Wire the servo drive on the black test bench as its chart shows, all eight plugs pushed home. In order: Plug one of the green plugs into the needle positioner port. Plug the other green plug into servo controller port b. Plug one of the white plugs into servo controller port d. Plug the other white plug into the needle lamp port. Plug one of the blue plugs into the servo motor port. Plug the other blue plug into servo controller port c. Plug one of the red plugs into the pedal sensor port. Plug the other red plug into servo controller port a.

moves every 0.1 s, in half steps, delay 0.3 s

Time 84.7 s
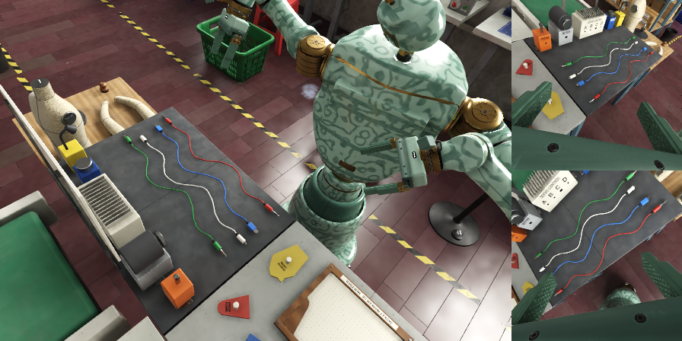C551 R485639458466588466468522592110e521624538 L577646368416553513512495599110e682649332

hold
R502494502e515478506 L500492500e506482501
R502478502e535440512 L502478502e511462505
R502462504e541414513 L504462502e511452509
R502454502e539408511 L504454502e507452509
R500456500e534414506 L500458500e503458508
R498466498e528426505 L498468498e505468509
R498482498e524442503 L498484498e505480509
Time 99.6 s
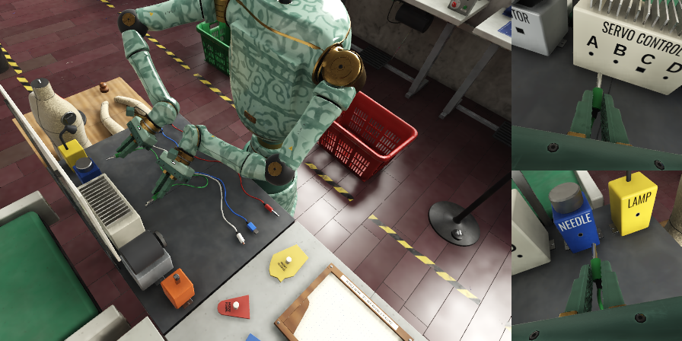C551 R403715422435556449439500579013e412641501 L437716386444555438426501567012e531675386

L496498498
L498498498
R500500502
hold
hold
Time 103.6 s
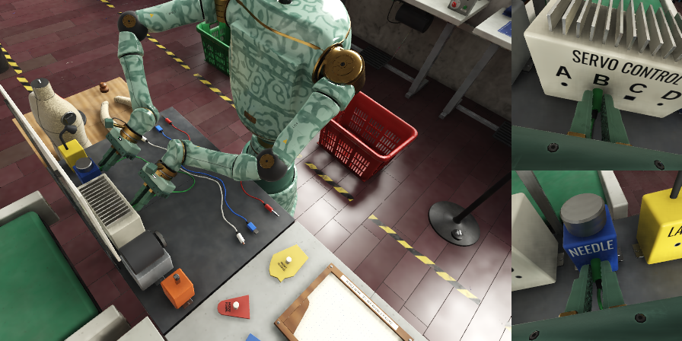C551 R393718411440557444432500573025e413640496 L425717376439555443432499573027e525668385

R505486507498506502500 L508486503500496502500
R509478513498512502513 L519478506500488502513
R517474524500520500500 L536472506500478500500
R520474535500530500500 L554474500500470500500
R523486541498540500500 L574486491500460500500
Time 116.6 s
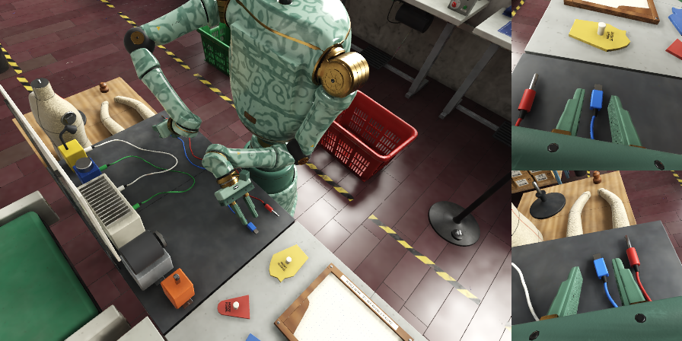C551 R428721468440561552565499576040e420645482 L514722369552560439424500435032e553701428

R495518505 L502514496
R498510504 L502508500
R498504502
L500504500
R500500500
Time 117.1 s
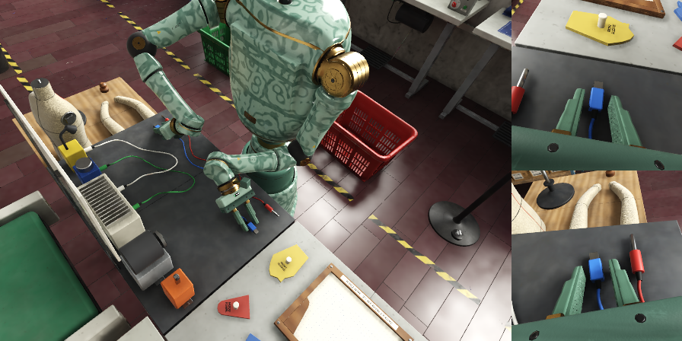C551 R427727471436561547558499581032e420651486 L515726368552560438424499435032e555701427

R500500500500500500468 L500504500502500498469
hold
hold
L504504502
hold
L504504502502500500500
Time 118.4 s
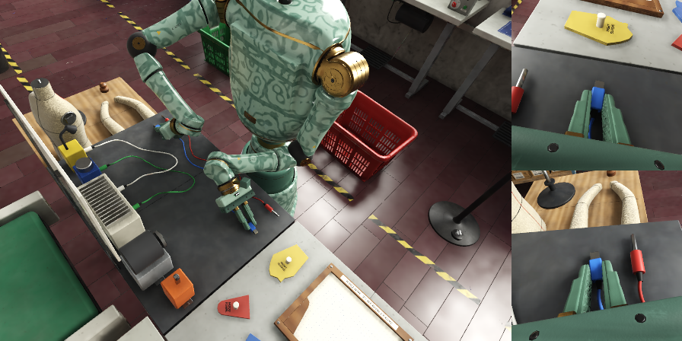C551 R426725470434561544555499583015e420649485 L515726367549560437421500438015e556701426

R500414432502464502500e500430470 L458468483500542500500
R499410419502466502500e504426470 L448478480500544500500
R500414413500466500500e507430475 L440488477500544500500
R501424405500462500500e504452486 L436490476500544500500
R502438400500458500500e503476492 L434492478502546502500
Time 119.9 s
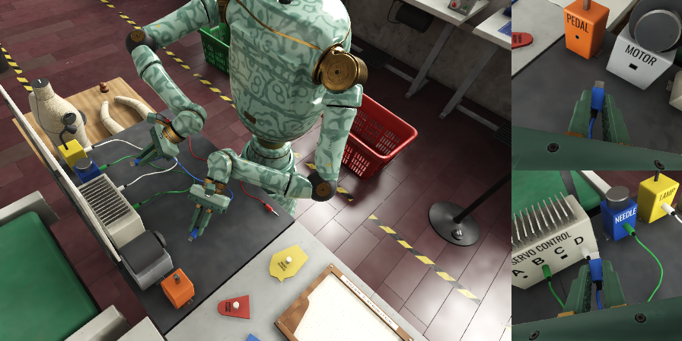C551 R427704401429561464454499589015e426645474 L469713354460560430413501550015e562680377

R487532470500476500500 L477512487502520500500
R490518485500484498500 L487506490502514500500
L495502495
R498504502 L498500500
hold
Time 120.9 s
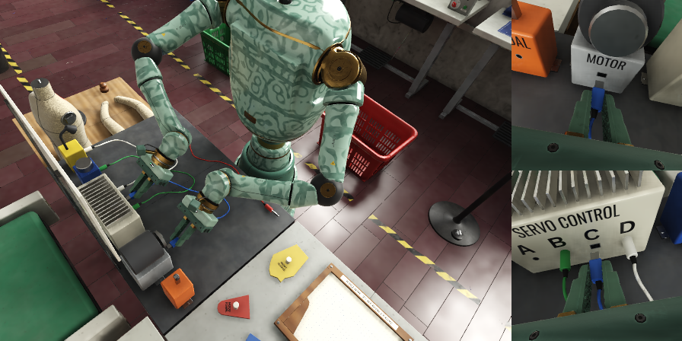C551 R424718387442561446431500573015e427647472 L459717349442560445431500572015e562674371

R493498493 L491498491
R489498491 L489498489
R485498490 L489500489
R481498488 L486498486
R480500485 L484498484
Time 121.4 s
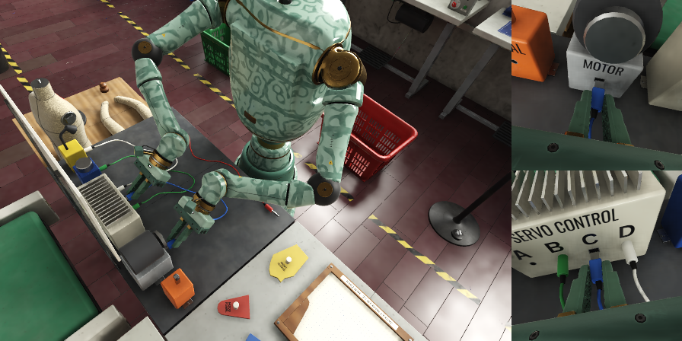C551 R421718385442560445431500573015e428648472 L456717347443560445431500572015e559673371

R480500485 L484498484
R482500486 L486498484500500502500
hold
R487502490 L495500495
R491502495 L498500498
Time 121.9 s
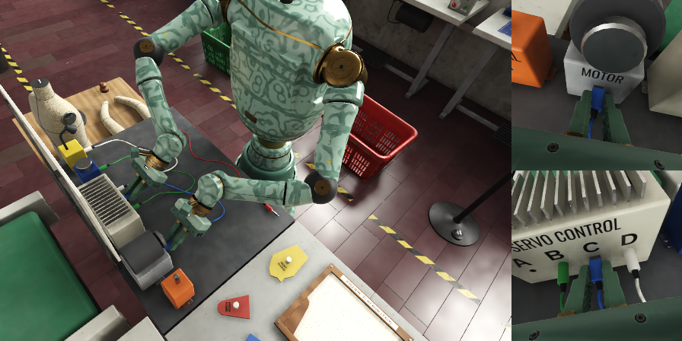C551 R420718384443561445431500572015e428647471 L454717345443562446431500572015e557672370

hold
R494500497
hold
hold
R492500497
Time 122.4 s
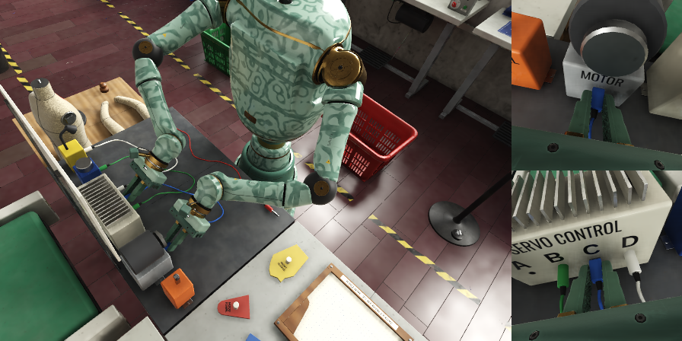C551 R419718384442560445431500573015e428647471 L454717345442561445431500572015e557672370

R493498495
R489498493
R487498490
R487498492
hold
R491498495
R494498499
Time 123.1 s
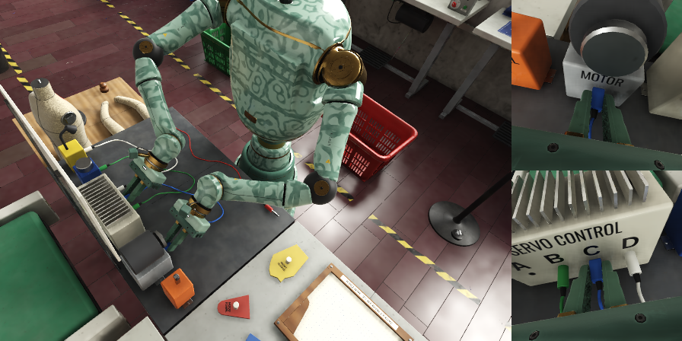C551 R419718383443561445431500572015e428647471 L454717345442561445431500572015e557672370

hold
hold
R500500500500500500500 L500500500
hold
hold
hold
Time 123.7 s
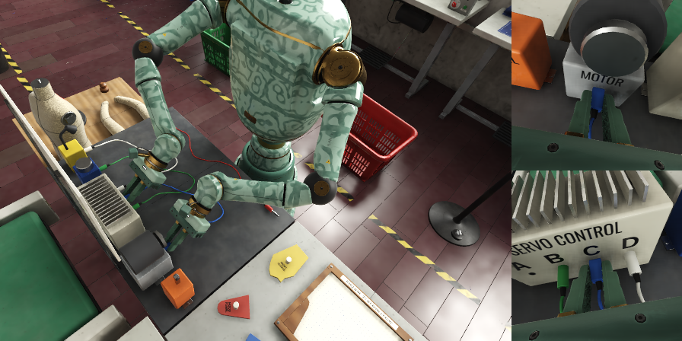C551 R419718383443561445431500572015e428647471 L454717345442561445431500572015e557672370

R500500500500500500511 L500500500500500500511
hold
hold
hold
R500498502
R501490506498504502500 L504490504500498500500
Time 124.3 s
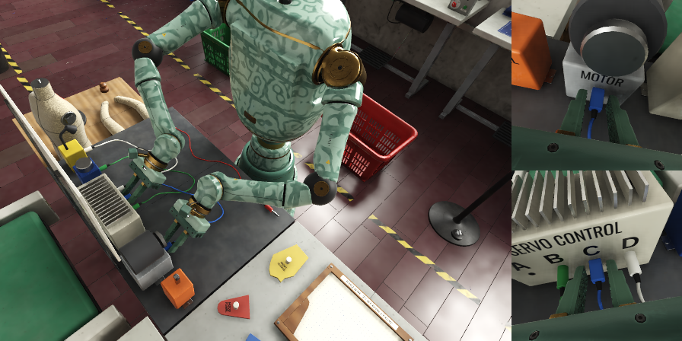C551 R419718383443561445431500572026e428647471 L454717345442561445431500572026e557672370

R505480513498510502514 L509482507500494500514
R514472536500520500500 L528476517500484500500
R519472561500532500500 L547472530500474500500
R522482589500544500500 L567482542500464500500
R519496613500552500500e495530524 L585494550500454500500
R517504625500556500500e497538528 L596500556498450500500
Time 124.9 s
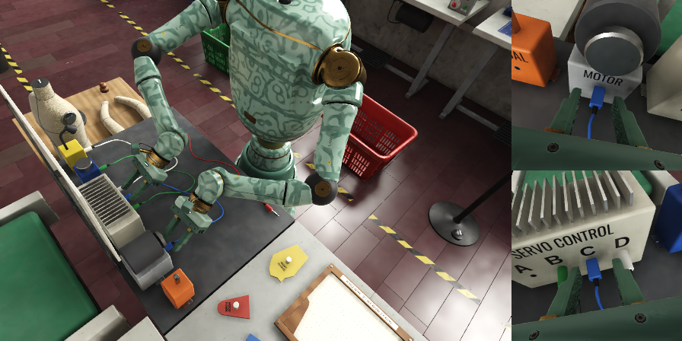C551 R421713389437560452440501580040e426647473 L459713347447561441425500566040e560675372

R517506629500558500500e502548532 L600504560498448500500
R519506629500558500500e502542532 L602508560500446498500
R521506627500558500500e494492503 L604508561500446498500
R522508623500556500500e488430464 L605508563498446498500
R519506627500558500500e493410453 L605510565498446498500
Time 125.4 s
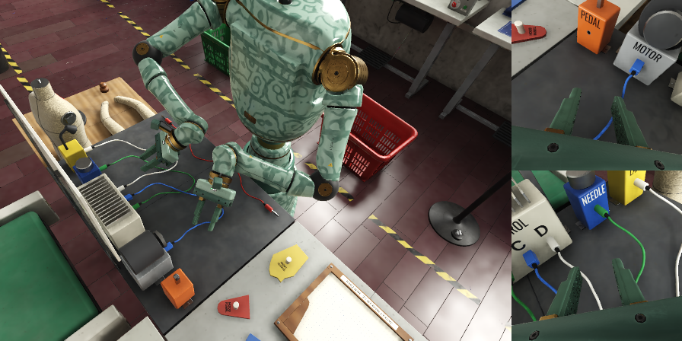C551 R426713421422561487485501599040e425657482 L483712362477561425404499529040e567691391

R519506629502560500500 L603512565498446498500e520532641
R521508629502560498500 L599512564498448498500e517520649
R522514617502556498500 L590514559500452498500e514508637
R522518603502550498500 L578518554500458498500e510496616
R517516579502540498500 L560516539500468498500e506492581
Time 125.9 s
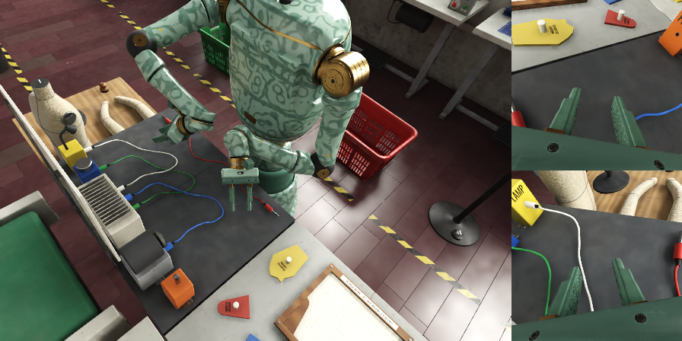C551 R432715456426562528537502593040e422641477 L512715378515562423402499479040e573702427

R512512552500526498500 L537510527498478498500
R507508529500514500500 L518506514
L507502505500496500500
hold
hold
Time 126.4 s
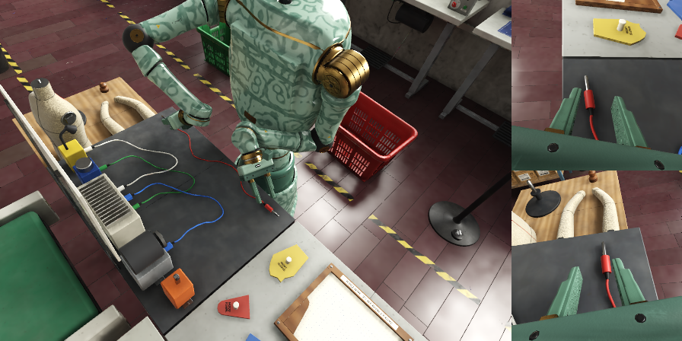C551 R436718477441562551566501575040e420642481 L527718388537562431412499452040e575701445

R495506507500504500478 L500506498
R490512515502506500500 L502514496500498498492
R488518515 L503522492500494498500
R491520511500502498500 L503528488500494500500
R495520505 L505526491502496500500
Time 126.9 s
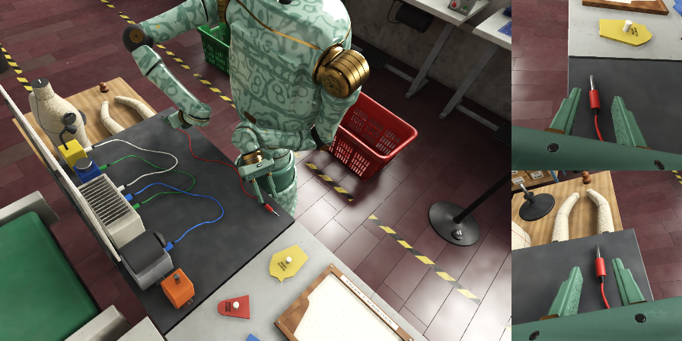C551 R436720479443562554569501572018e419643483 L528720389539562432413500450040e575701445

R498520504 L505520493
R500516502 L502514496
R500510502 L500508498
R500506502
R500502500
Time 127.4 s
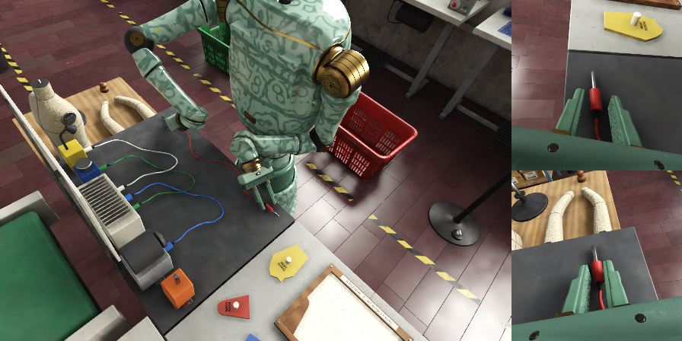C551 R434726481444562555570500571018e419648486 L529726386542562434415501447032e575701444

L500504500500500500500
R500498498500500500482 L502504500500500500468
hold
R500500500
L502502500
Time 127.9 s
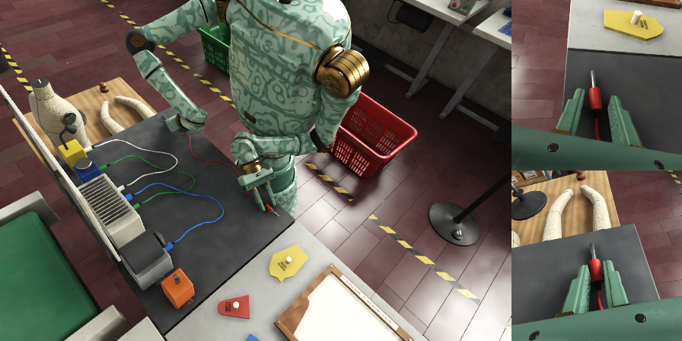C551 R434727482444562555570500571018e419648486 L529727386542562433415500447032e575701443

hold
hold
R500488496500492500500 L500496498502504500500
R501478488500484500500 L498486496502510500500
R503466474500472500500 L491474489500520500500
R505458456500462502500e508474471 L484466480500528500500
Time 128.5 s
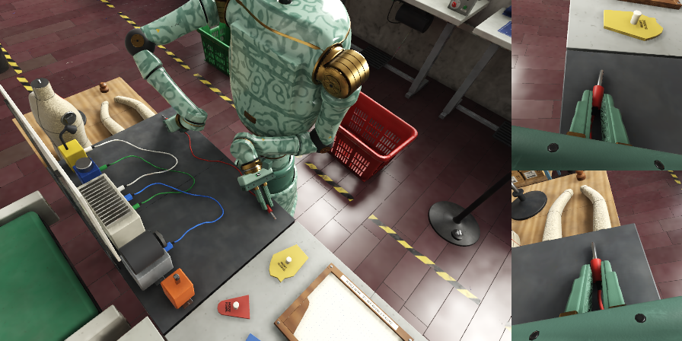C551 R434726481444562555569499572013e419647486 L529727386541562433415500447013e576701443

R508464430502458502500 L476464467500534500500
R509476408502458500500 L467468454500538500500
R511484389500458500500 L456478442500542500500
R512490381500458500500 L449486434500542500500e517486391
R515494377500458500500e530520469 L446490429500542502500
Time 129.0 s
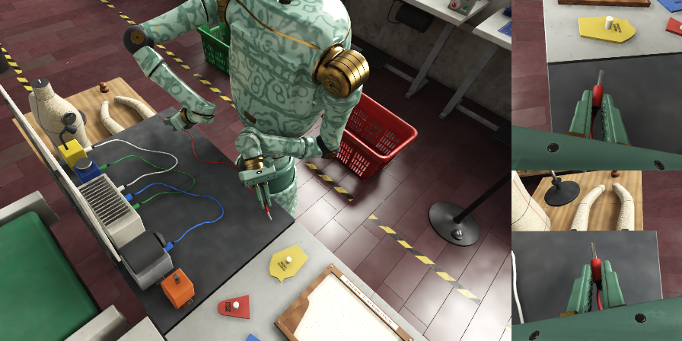C551 R435718469429562534543499590013e422642477 L524719380524562425405500470013e581702431

R515496375498458500500e527526477 L444492429502542502500
R515496375498458500500e525540489 L444494429502542500500
R517496377500460500500 L444492429502542500500
R516496379498458500500 L444492431502542502500
R517496377498458500500 L444494431502544502500
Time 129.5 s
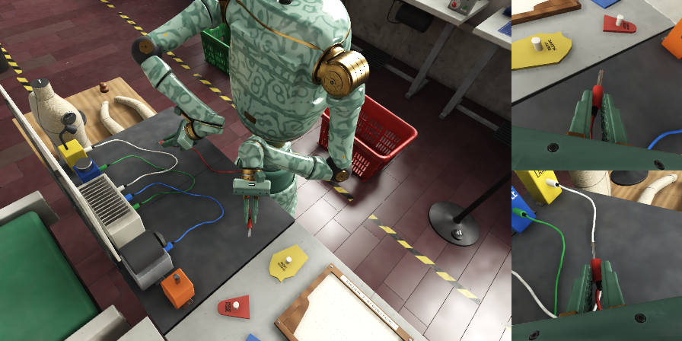C551 R438716435422562504505499600013e430648469 L510715362493562422400501509013e585695401

R517494377498458500500 L445494433502544502500
R519494375498456498500 L447496435502542502500
R516498383498456498500 L450502444502538502500
R509502392498458500500 L455506452502536502500
R498508413500460500500 L464510464500530502500
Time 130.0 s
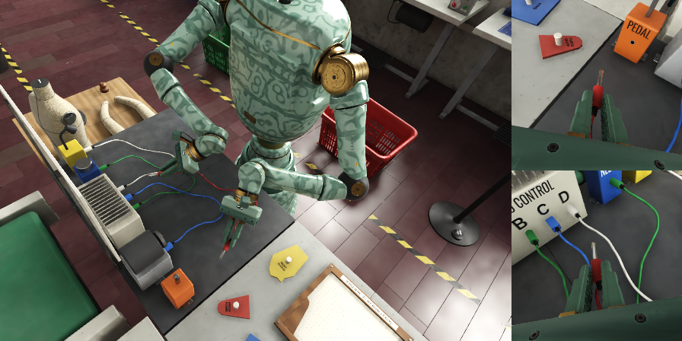C551 R443715400426562475468499595013e439652462 L494714343463562431412501548013e587679378

R489514436500464498500 L473512475500524500500
R488514462498472498500 L480512485500518500500
R488512480498482498500 L489508493500510502500
R493508493500490500500
L500500500
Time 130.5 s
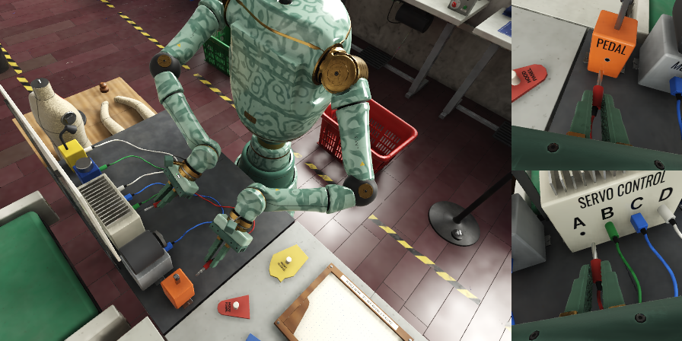C551 R443717376439563451437499578013e443649458 L483716332445562444429501570013e585672371

hold
hold
R494498499 L496500498
R491498495498500500500 L493498495
R491498495 L491496493
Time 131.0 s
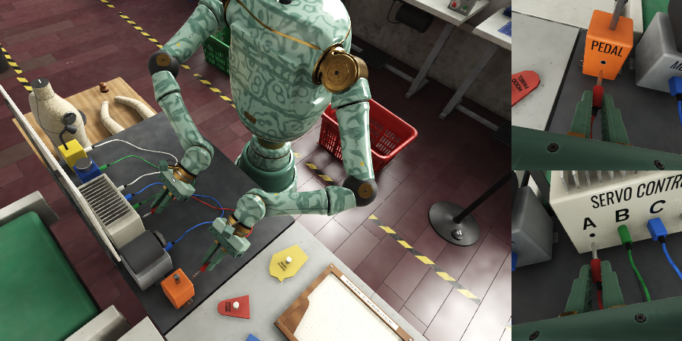C551 R442718374443563447432499573013e442649458 L482717332443562446431500572013e585672370

R493498495 L491496493500502502500
R489498491 L491498493
R487498488 L489500491
R487498488 L485500488
R483498490 L486498486
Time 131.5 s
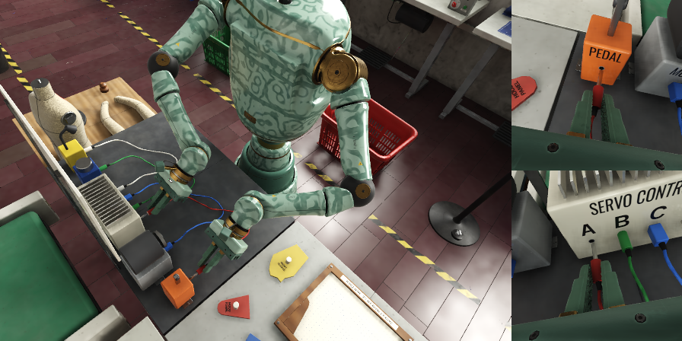C551 R439718372443562447432500573013e442648458 L480717329442561446431500573013e583671370

R483498490500502500500 L485498488
R481498488 L486498486
R478498485 L482498484
R478498485 L482498484
R470498480 L478498479
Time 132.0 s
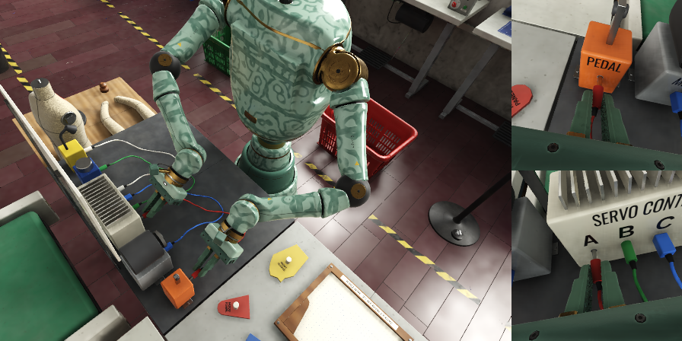C551 R436718370443563447432500573013e444648457 L477717326442562446431499573013e578671369

R468498478 L477500477498500502500
L482500484
hold
R488498497 L495500495
R492498499 L498498498
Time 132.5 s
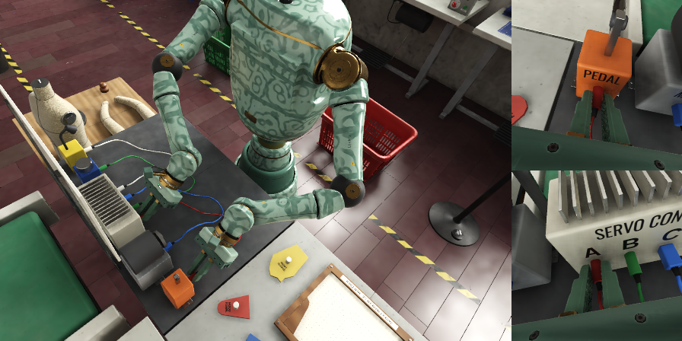C551 R434718367444564447432501573013e445648456 L474717324443562446431500573013e575671369

R492498501 L498498500
L498498500
hold
hold
R500500500500500500500
hold
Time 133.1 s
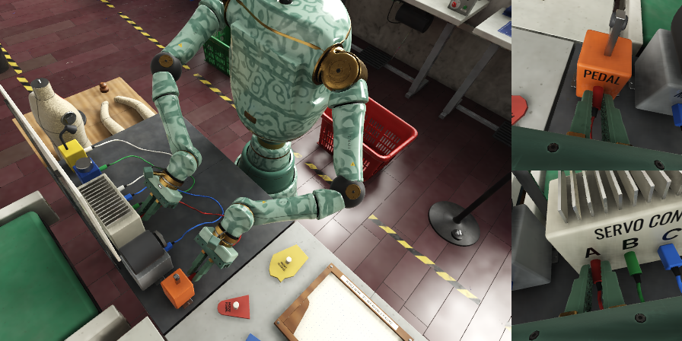C551 R434718367444563447432501573013e444648457 L474717324443562446431500573013e576671369

hold
hold
R500500502500500500514 L498498500500500502514
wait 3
R502496502 L504496502
R502488504500502502500 L507488507
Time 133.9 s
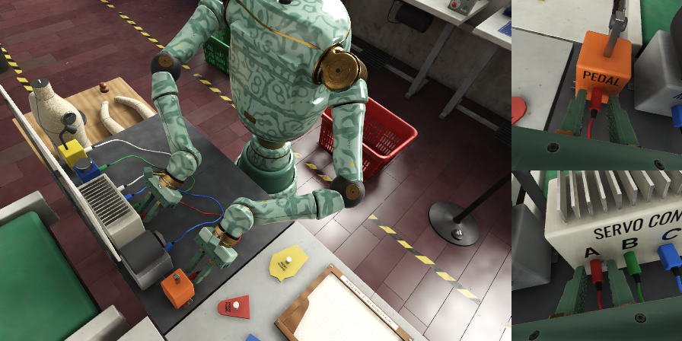C551 R434718367444563447432501573027e444648457 L474717324442561446431500573027e576671369

R507476513498502502513 L514476514500500500513
R521462523 L525462523
R536452533 L534452532
R547446542 L543446541
R551444546e477468509 L549444546
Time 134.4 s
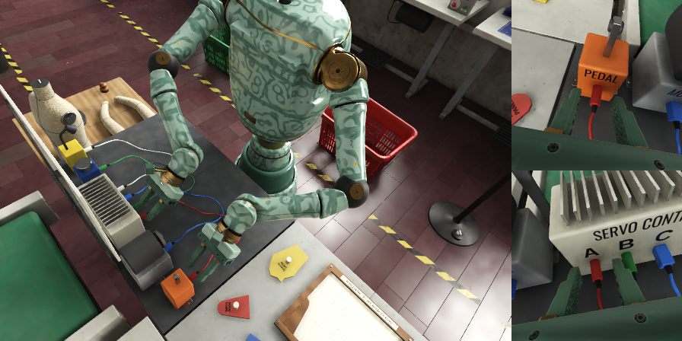C551 R436713370443563447432501573040e441646458 L477712327442561446431500573040e580669368

R549448546 L549446546
R544458539 L544456539
R533470528 L531470528
R518482516 L516480516
R507492507 L507492509
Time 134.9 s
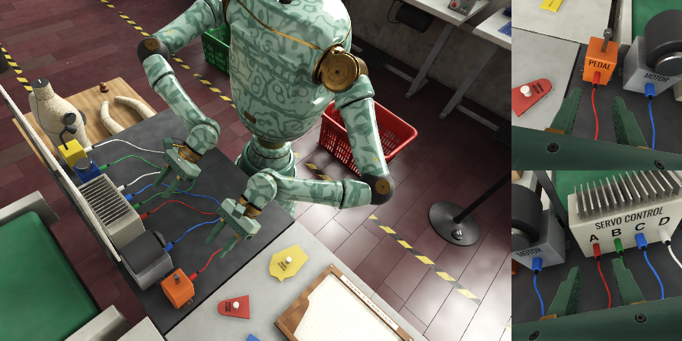C551 R449699382443562446432501573040e435639461 L490698339442561446431500573040e594662367

L502498502
hold
hold
hold
hold
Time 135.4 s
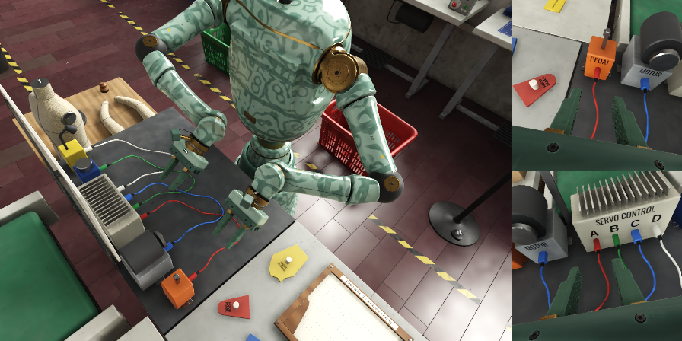C551 R452697384443562447432501573040e434638461 L492695341442561446431500573040e596660367

hold
hold
hold
hold
hold
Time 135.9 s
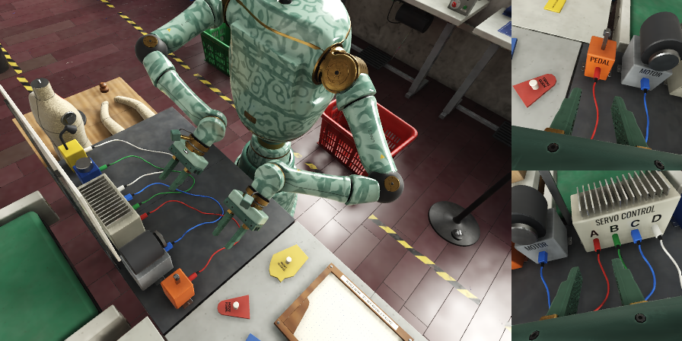C551 R452697384443562447432501573040e434638461 L492695341442561446431500573040e596660367

done
